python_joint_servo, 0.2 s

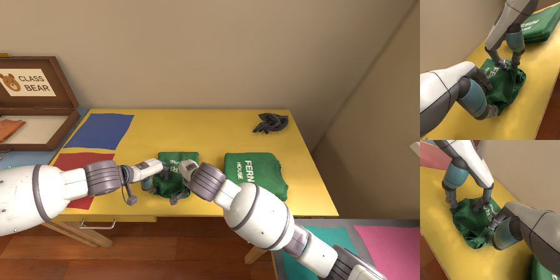R joints 45 22 -54 121 7 -80 37, 548 83 776, 5 2 -100, 91 42 6, 0, tips 21 52 152, 32 70 155, 6 71 153. L joints 71 69 -81 126 29 -39 44, 551 208 778, 7 -5 -100, -84 54 -8, 47, tips 21 -25 153, 30 -92 155, 6 -92 155. Torso joints 465. Base. Head 0 48. Camera 203 0 1423, 67 0 -74, 0 -100 0
right.servo_j([0.784, 0.377, -0.940, 2.110, 0.117, -1.404, 0.642])
right.gripper.move(0.000)
right.move_thumb(0.021, 0.052, 0.152)
right.move_index(0.032, 0.070, 0.155)
right.move_middle(0.006, 0.071, 0.153)
left.servo_j([1.232, 1.208, -1.407, 2.195, 0.513, -0.676, 0.774])
left.gripper.move(0.047)
left.move_thumb(0.021, -0.025, 0.153)
left.move_index(0.030, -0.092, 0.155)
left.move_middle(0.006, -0.092, 0.155)
torso.move(0.465)
base.move(0.000, 0.000, 0.000)
head.move(0.002, 0.837)

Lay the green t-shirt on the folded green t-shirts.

right.servo_j([0.783, 0.377, -0.940, 2.110, 0.117, -1.404, 0.641])
right.move_thumb(0.026, 0.081, 0.138)
right.move_index(0.029, 0.047, 0.145)
right.move_middle(0.007, 0.065, 0.150)
left.servo_j([1.234, 1.205, -1.413, 2.192, 0.507, -0.674, 0.779])
left.move_thumb(0.021, -0.024, 0.153)
head.move(0.004, 0.837)
